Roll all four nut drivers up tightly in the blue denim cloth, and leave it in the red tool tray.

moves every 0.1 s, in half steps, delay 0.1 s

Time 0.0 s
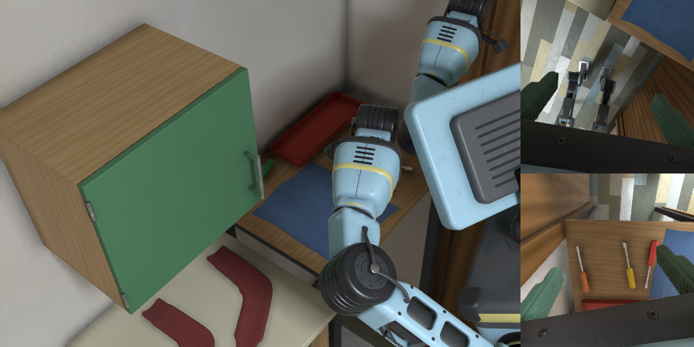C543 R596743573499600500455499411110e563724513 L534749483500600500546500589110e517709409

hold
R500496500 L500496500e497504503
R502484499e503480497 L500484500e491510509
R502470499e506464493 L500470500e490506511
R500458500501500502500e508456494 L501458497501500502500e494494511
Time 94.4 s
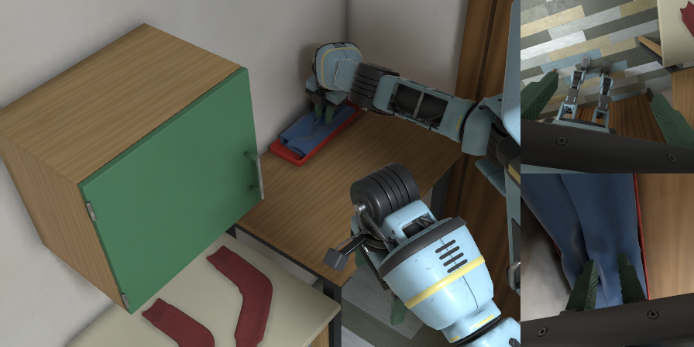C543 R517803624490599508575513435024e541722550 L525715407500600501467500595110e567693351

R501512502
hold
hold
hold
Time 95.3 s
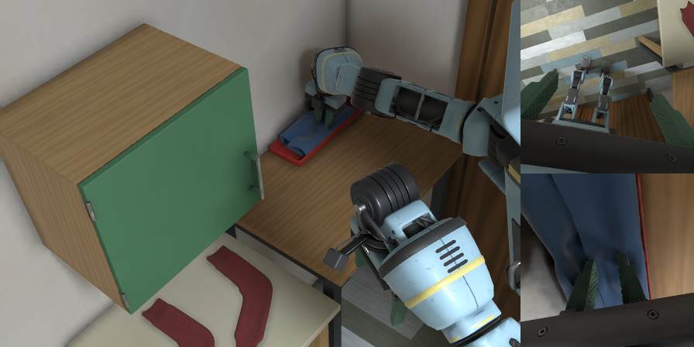C543 R516807624491599508575512435024e543725551 L525715407500600501467500595110e567693351

R502504499
R504502498500500500492
R503502497
R503502497500500500496
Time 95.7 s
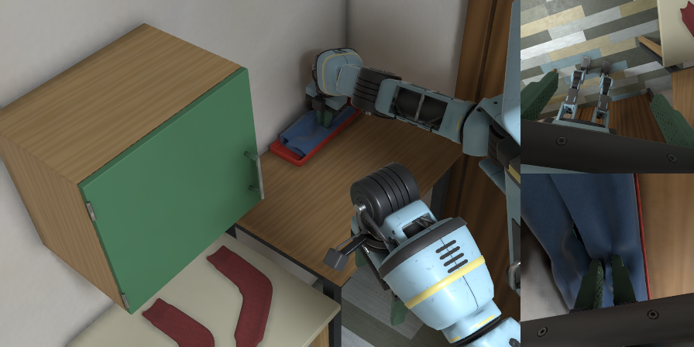C543 R517808624491599508575512435012e543725551 L525715407500600501467500595110e567693351

hold
R503500497500500500495
R503500497
R503500497
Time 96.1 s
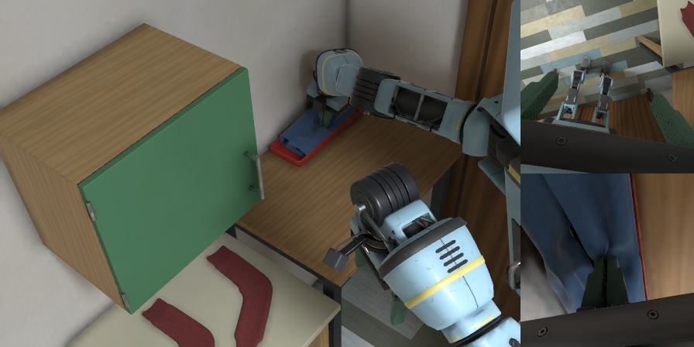C543 R517808623491599508575512435002e542724550 L525715407500600501467500595110e567693351

hold
hold
R500498500
hold
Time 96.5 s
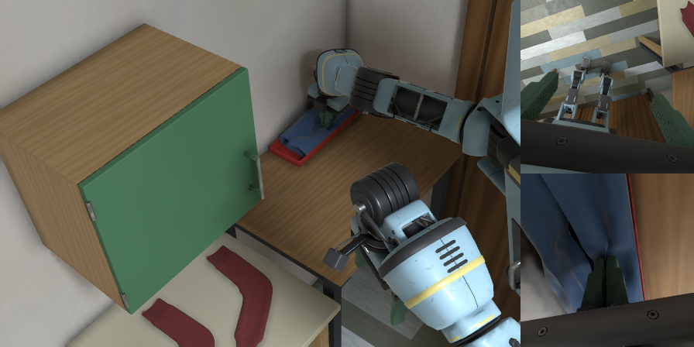C543 R518808623491599508575512435002e541724549 L525715407500600501467500595110e567693351

R500496500
R500494500
R500494500
R500494500
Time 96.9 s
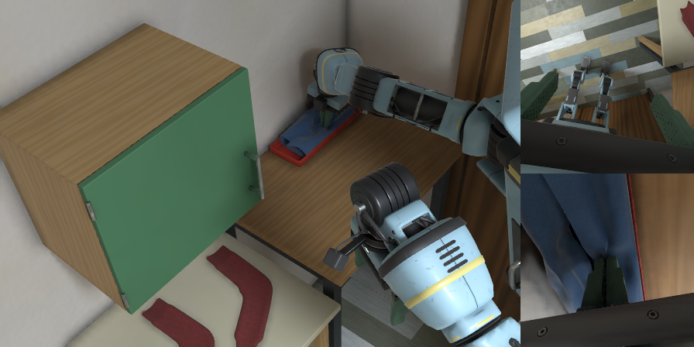C543 R518807623491599508575512435002e541723549 L525715407500600501467500595110e567693351

hold
hold
hold
R501492497502500504500
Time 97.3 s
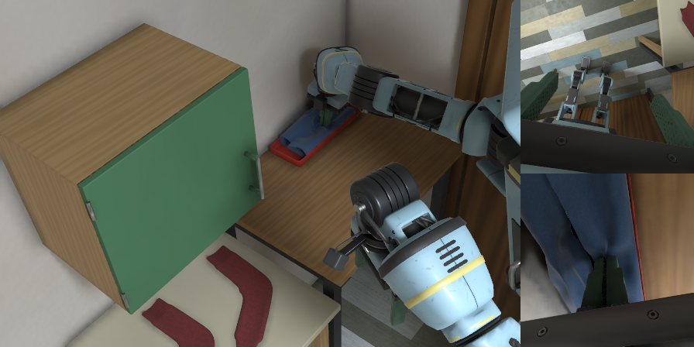C543 R518806623491599508575512435002e541722549 L525715407500600501467500595110e567693351

R502482495506500508500
R507472492514500516500
R514464487518500520500e480420474
R522464481521500521500e490410478
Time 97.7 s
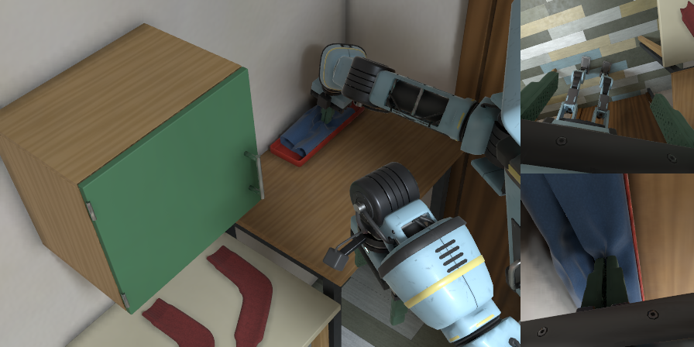C543 R519802621482597515574524436002e538715546 L525715407500600500467500595110e567693351

R529472476521500521500
R535488471521500521500
R536506468518500520500
R534520469517500519500
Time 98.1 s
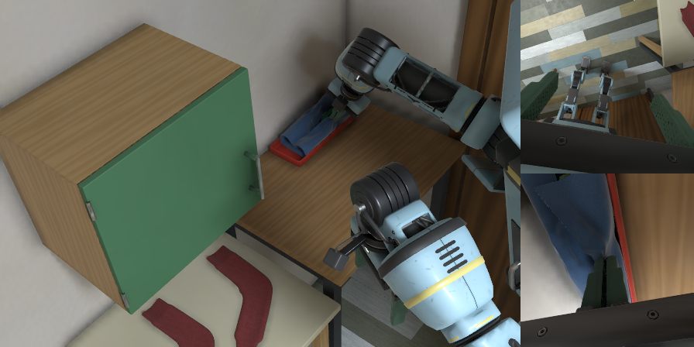C543 R525797616465589530567546442002e538697543 L525715407500600501467500595110e567693351

R530528473517498519500e507506510
R526530480513498514500e503522512
R520528486509500509500e502520510
R510518493504500505500
